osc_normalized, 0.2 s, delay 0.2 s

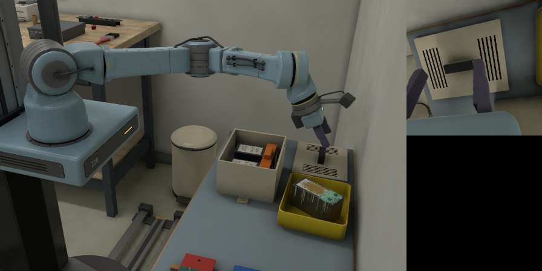R 717 110 79, 52 -1 -85, -1 -100 0, 66. Camera 693 -795 544, -26 84 -47, 95 30 1

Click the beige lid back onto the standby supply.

[0.004, 0.009, -0.100, 0.000, 0.000, 0.013, -0.60]
